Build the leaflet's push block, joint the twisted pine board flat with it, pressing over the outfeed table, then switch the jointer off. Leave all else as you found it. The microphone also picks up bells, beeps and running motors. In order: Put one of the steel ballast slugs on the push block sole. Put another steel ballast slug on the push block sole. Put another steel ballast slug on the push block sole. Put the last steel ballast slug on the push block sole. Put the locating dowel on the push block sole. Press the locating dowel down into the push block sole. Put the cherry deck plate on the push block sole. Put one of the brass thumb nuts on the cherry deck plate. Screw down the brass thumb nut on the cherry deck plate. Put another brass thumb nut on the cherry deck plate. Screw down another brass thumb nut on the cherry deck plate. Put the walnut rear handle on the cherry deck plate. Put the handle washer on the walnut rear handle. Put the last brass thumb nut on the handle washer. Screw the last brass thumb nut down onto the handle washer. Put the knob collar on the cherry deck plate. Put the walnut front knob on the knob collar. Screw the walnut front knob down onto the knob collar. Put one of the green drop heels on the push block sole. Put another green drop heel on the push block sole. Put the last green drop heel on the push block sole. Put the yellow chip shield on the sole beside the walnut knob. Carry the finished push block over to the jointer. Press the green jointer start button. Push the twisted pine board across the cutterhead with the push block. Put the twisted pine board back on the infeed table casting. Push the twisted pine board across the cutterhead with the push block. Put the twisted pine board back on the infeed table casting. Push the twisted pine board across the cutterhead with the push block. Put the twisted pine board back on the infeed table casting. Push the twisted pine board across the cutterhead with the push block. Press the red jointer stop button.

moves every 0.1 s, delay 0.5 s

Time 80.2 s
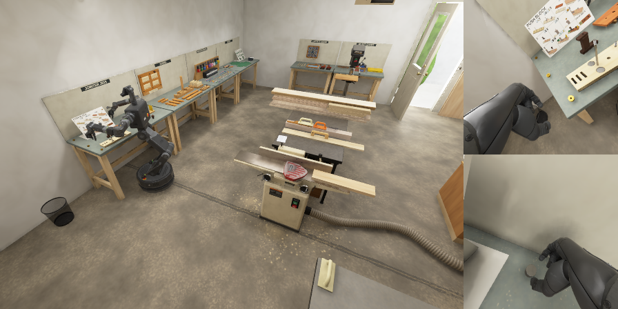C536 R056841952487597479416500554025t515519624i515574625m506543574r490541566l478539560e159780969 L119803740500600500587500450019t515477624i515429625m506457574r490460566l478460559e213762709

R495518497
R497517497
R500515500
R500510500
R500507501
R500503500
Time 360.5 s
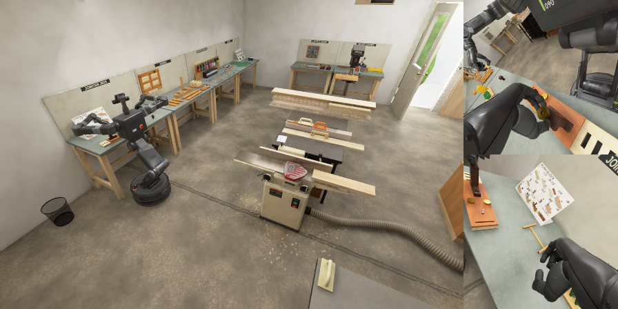C536 R181803917500600499400500497006t518532606i518562608m506543574r490540566l478539559e279760899 L119814812500600499419499441025t516474624i525434625m506434625r490459557l478459552e098767724

L500499499500461499500i500499500r500501503l500500502e502480506
L499499499500461499500l500500502
L499499500500459500500r500500502
L499500500500453500500r500500502l500500502
L499500500500448500500r500500502
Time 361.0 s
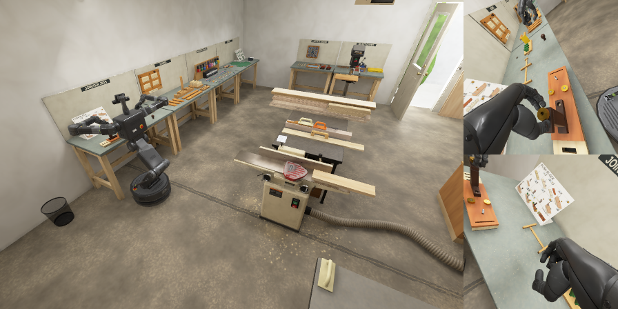C536 R182803917500600499400500497006t518532606i518562608m506543574r490540566l478539559e279761899 L120814812500600499486499401028t516475624i524433625m506432625r490459559l479460554e101757712

L499499500500444500500r500500502l500500502e496489557
L499499500500441501500t500497500i500502500m500503500r500500503l501500502
L499499500500439501500t500495500i500504500m500505500e505491568
L500500499499448500500i500504500m500505500e508493555
L499499499499486500500t500501500i500504500m500505500
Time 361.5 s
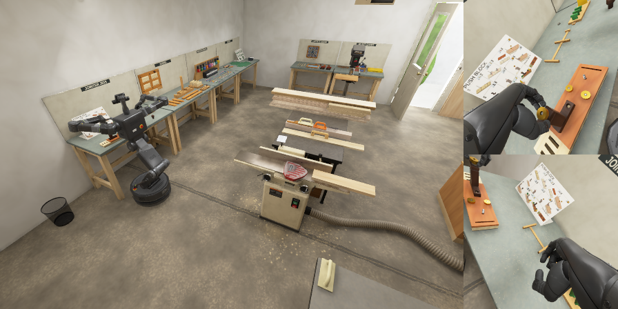C536 R182803917500600499400500497006t518532606i518562608m506543574r490540566l478539559e280760899 L120814812501600500554499416028t515475624i524432625m506431625r490460563l478460557e101751720

L499500498499528500500i500504500m500501499e498497475
L499500497500553499500t500501500i500504500
L500500497500559500500i500502500e498504439
L500500498500558500500t500491498i499503499m500505499r500500499l500500499
L501499500500555500500t501483495i498507497m500509497r500500497l500500497
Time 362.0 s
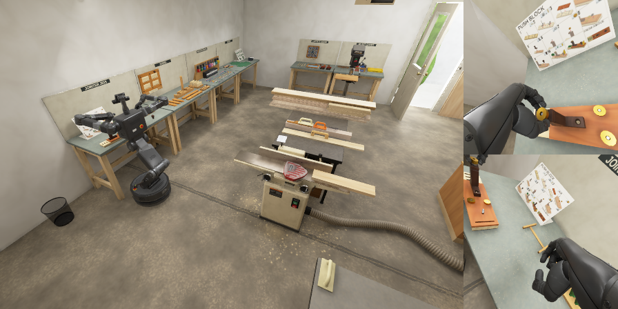C536 R182803917500600499400500497006t518532606i518562608m506543574r490540566l478539559e280760899 L120814812500600501600500497023t515473625i524435625m506435626r490460566l479461560e101747748

L501499500500551499500t501478493i498511496m500511496
L500499500501546499500i498512496r500500497e506504471
L500499499501541499500r500500497l501499498
L500499499501539500500l501499498
L500498500501538500500r500500497l501499498
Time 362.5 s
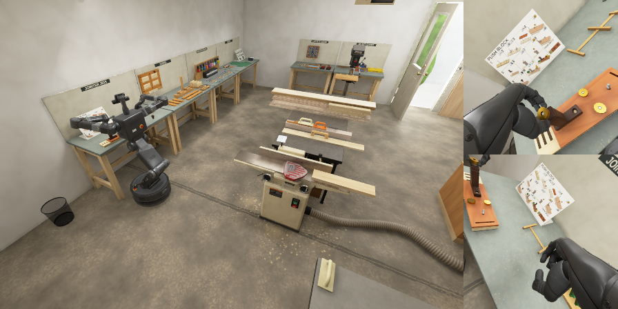C536 R181803916500600499400500497006t518532606i518562608m506543574r490540566l478539559e279760899 L119814812500600500572500430022t516473625i524436626m506436625r490460566l479460560e100748726

L499498500501538500500t501485496i499508498m500508497r500500497l500500498e494529500
L499499499501542500500t501486496i499507498l500500498e491546510
Re501499500 L499499499500548500500t501483495r499499497l500500498e490550519
L500499499500553500500t500481495i499510497m499509497l500500498
L500499499500556500500t500479493i499511496m499510496l500499498
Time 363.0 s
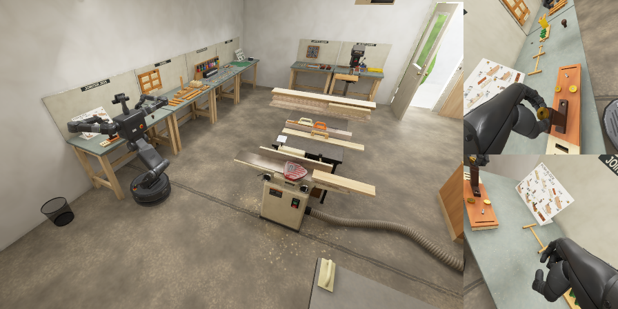C536 R182803917500600499400500497006t518532606i518562608m506543574r490540566l478539559e280760899 L120814812500600499501499400019t515472624i523437625m506437625r491460561l479460555e102751713

L500499499500559500500t500488497i499506498m500506498l500500499
L500499499500560500500t500499500i499500500m501500500r500500501l500500501e497505554
L500499499500540500500t500501500i499499500m501499500
L500499498500496500500t500502500i500498500m500498500
L499499497499459501500i500498500m500497500e501496463
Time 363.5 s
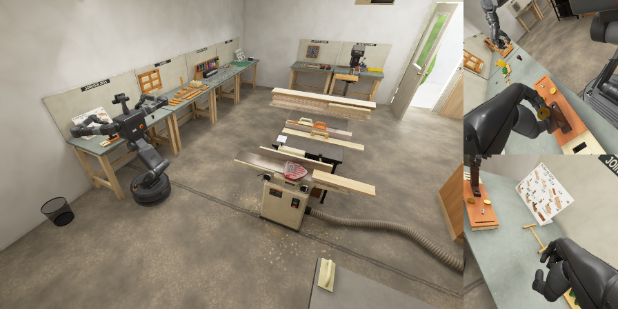C536 R182802917500600499400500498006t518532606i518562608m506543574r490540566l478539559e280760899 L120814812500600500432499427020t516472624i524437626m506437625r490460557l479459552e099769720

L499499496499444501500t500502500i500497500m500497500
L500499498500442500500m500497500e506488452
L500500500501445500500t500501500i500498500
L500499500501449500500i500499500e508476468
Re500502500 L500499500501454500500t499500500i500499500m500499500r500501504l500500502
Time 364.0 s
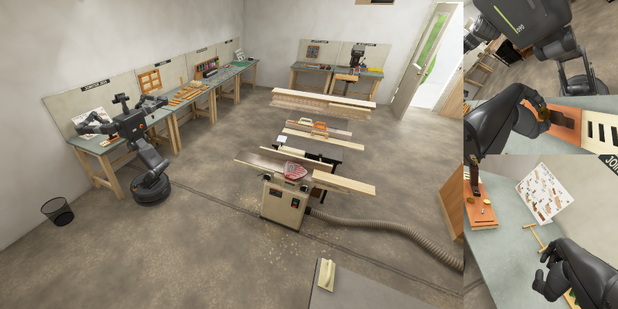C536 R181803917500600499400500497006t518532606i518562608m506543574r490540566l478539559e280760899 L120814813500600500401500484024t517474625i524435626m507436625r490459558l478459553e097772736

L500499499501458500500
L501501499500460500500l501502503e502483496
L500498499500459500500t499499500r500500502l501502503
L500499499500458500500r500500502l500501504e498486511
L499500499501456499500r500500502l500500503
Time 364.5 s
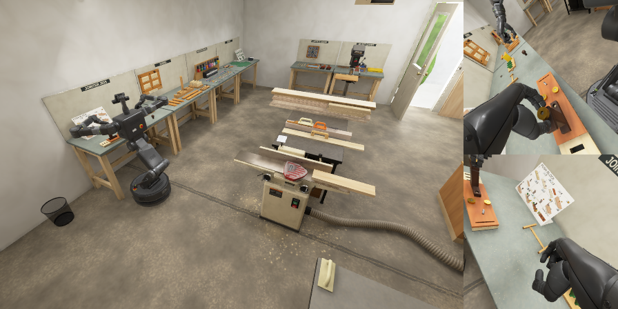C536 R182803917500600499400500497006t518532606i518562608m506543574r490540566l478539559e280759899 L120815812500600499455499411029t517476625i524432626m507432625r490459558l478459553e100766715

L499499500500452500500r500500502
L499498501500447500500r500500502e492493547
L499499501500443500500
L499500500500441500500t500496500i500504500m500503500r500499501l500500501e499493566
L500500499499440500500t500494500i500506500m500505500e505486567
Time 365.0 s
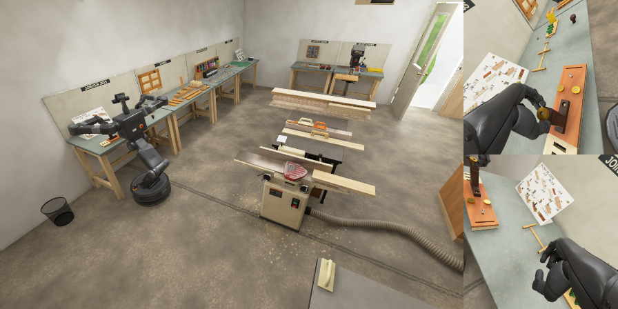C536 R182803917500600499400500497006t518532606i518562608m506543574r490540566l478539559e280760899 L120814812500600499525500403029t515475625i524431626m507432625r490461563l479461557e101757714

L500500499499444500500i500506500m500505500e512472559
L500500499499463500500t500499500i500506500m500501500e512475539
L499499499499484500500t502494499i500503499m499503499
Lt503486496i499506498m499507497r500500498l501500498
R499499498 Lt503479494i498509497m499510496r500500497
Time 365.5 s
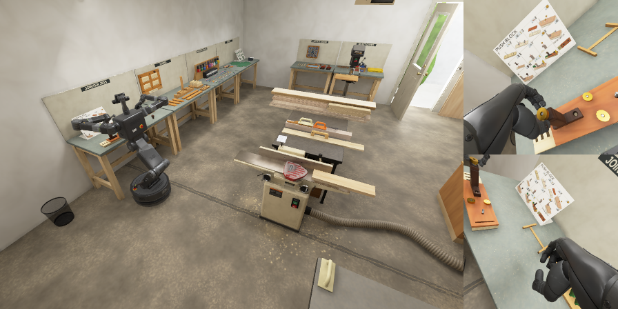C536 R182803917500600499400500498006t518532606i518562608m506543574r490540566l478539559e280760899 L120814812501600501592500460027t515474625i524432626m507432625r490460565l479461559e099755736

L500499498500500500500t502483495i498507498m500507497l501500497
Lt502482494i498508497m500507497r500500497l501500497
Lt502480494i498509497m500508497r500500497
L499499499500512500500t503473490i498513495m499512495r500500497l500500498e501491492
L499499499500534500500t503475491r500500497l500500498
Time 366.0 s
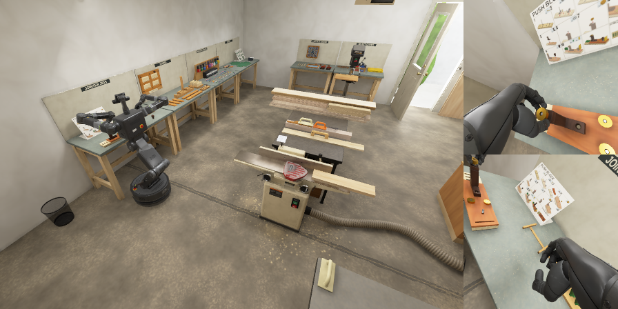C536 R182803917500600499400500497006t518532606i518562608m506543574r490540566l478539559e279760899 L120814812500600500599500512021t514472625i524437626m506435625r490460565l479461560e102747752

L499498498500551500500t502478493i499511497m500509497l500500498e496495452
L499498498500559500500t502477491i499511496m501509496r500499497l500499498
L499498499501559500500t502474490i498513496m500510496l500499498e500507438
L499498499501556500500t501472489i497515495m500511495
L499498500501552500500r499499499l500499499
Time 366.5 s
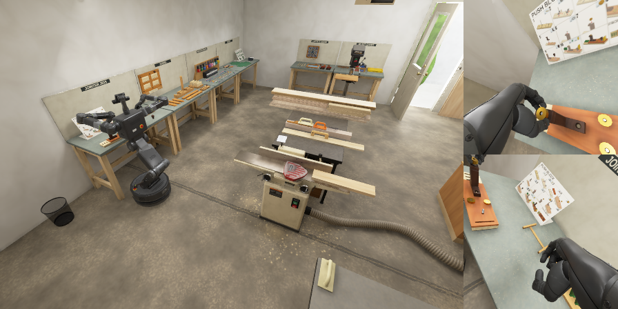C536 R182803917500600499400500497006t518532606i518562608m506543574r490540566l478539559e279760899 L120814812500600500600500507019t515471624i523437625m506436625r490460561l479461555e102746751

L499499500500546499500l500499499
L499498500500542499500r500499499e505501478
L499498500501539499500
L499498500501538499500
L499498500501537500500r499498499
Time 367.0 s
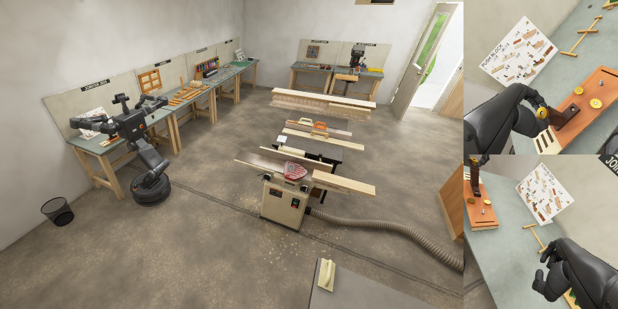C536 R181803917500600499400500497006t518532606i518562608m506543574r490540566l478539559e279760899 L120814812500600500564500423019t516470624i524436626m506437625r490459557l479460552e101747724

L499498500501538500500e493530502
L499498500501543500500e490545512
Re500500500 L499498500500549500500
L499498500500554500500e491529535
L500498500500558500500t500475491i498514495m500510496
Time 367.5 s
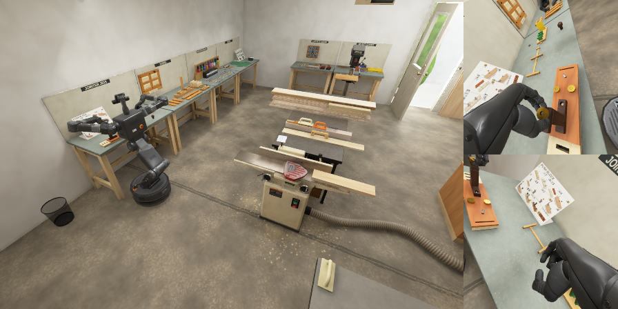C536 R182803917500600499400500497006t518532606i518562608m506543574r490540566l478539559e279760899 L120814812500600499497499400019t516470624i524436626m506437625r490458556l478459551e102750713

L500499500500560499500t500489497i499506498m500505498e494513552
L501498500500559500500t500501500i499500500m500500499
L501498500500528500500i500499500m500499500
L501498499500484500500t500501500i500499500m500498500e501498485
L499500497499463500500t500501500i500498500m500497501
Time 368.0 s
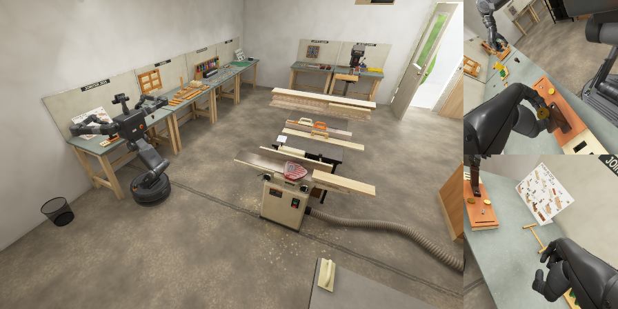C536 R182802917500600499400500498006t518532606i518562608m506543574r490540566l478539559e280760899 L119814812500600499428499430019t516470624i524436626m506437625r489457556l478459551e099765721

L500499496500467500500t500503500i500496500m500496500
L501501497500477500500
L501499499500480500500r500501501l500501501
L500500500500480500500l500501504e502494485
L499500499500480500500t500499500r500502506l500501503
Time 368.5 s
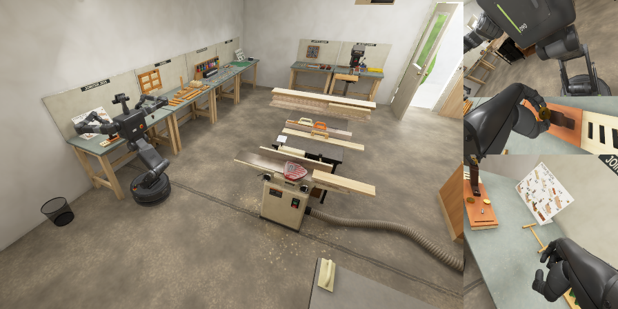C536 R181803918500600499400500498006t518532606i518562608m506543574r490540566l478539559e279760899 L120814813501600500402501480023t516473625i524435626m507436625r489457556l478459551e097769735

L499499498500473500500r500501504l501501506
L499498498500463501500r500502507e506482477
L500499499500456500500l501501504e507474477
L501499499500458500500r500501504
L501498500501460500500
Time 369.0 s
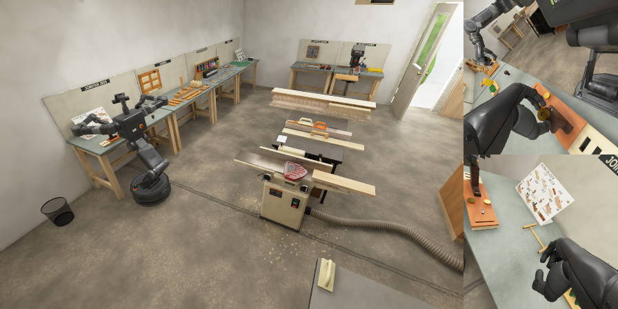C536 R182803917500600499400500497006t518532606i518562608m506543574r490540566l478539559e280760899 L120814812501600500419501441030t515476625i524431626m507432625r490457556l478459552e098767723

L500501499500461500500e504478498
L499500499500461499500
L499499499500460499500
L499500499500459500500
L499499500500453500500e495491533
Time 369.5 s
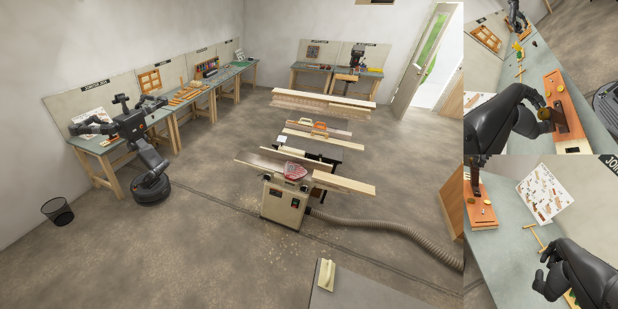C536 R182803917500600499400500497006t518532606i518562608m506543574r490540566l478539559e280760899 L120814812500600500471500404029t516475625i524431626m507432625r490460565l478461559e101758713

L499499501500448500500
L499499501500444501500
L499499500500442501500t499497500i500504500m500502501e500492565
L499500499500441500500t499494500i500506500m500504501
L500499499500445500500i500507500m500505500e510487558
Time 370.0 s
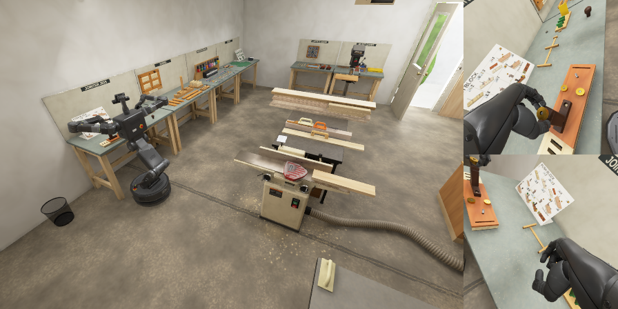C536 R182803917500600499400500497006t518532606i518562608m506543574r490540566l478539559e280760899 L120814812500600499538499408029t516475625i524431626m507432625r490460565l479461559e101752716

L500500499499481500500t500499500i500507500m500506500e508483524
L500499498499524500500t501496499i500503499m500504499
L500500497500551499500t502485495i499507497m499509496r500499499l500500499
L500500497500559500500t503474491i498510496m499512494r500500497l501500497
L500499498500558500500t502471488i497513495m499514493
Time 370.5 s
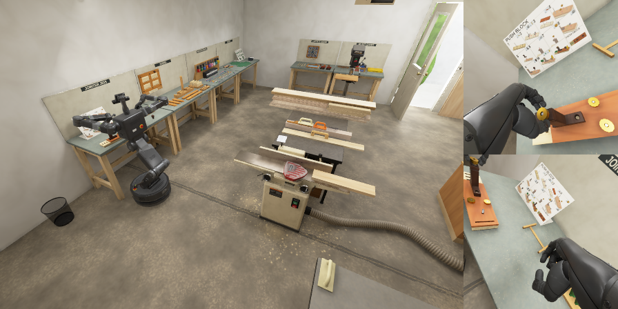C536 R182803917500600499400500498006t518532606i518562608m506543574r490540566l478539559e279760899 L120814812500600501597500477024t515473625i524434626m507433626r490460565l479461559e100748742

L499499499500556500500t500472489r500500497l501499497
L499499499500552500500i498514495r500500497l501499497
L499499499501545500500t498473490e506504471
L499499499501541499500r500499497l500500498
L498499499501539499500
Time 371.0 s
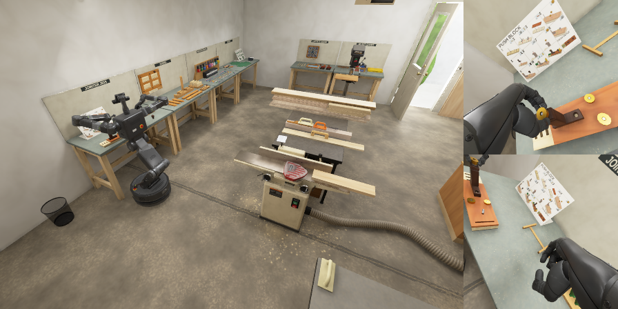C536 R181803917500600499400500497006t518532606i518562608m506543574r490540566l478539559e279760899 L120814812500600500585500447018t517470624i524438625m506436625r490460564l478461558e101746733

L498499500501539500500r500499497l500500498
L498498500501538500500e495522500
Re500500500 L498498500501540499500e492537507
L498499500501545499500r500499499l500499499e491543516
L498499500500551499500
